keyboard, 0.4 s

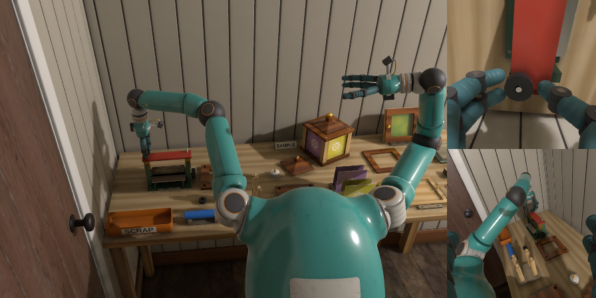R 358 584 1123, -96 19 22, 25 16 96, 126, tips 0 -75 146, 12 74 147, -12 74 147. L -329 936 1311, 0 100 1, 12 1 -99, 32, tips 0 25 145, 12 -25 146, -12 -24 146. Base. Camera 1878, -2 58 81, 100 3 0

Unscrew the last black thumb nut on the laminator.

L> a2 e50
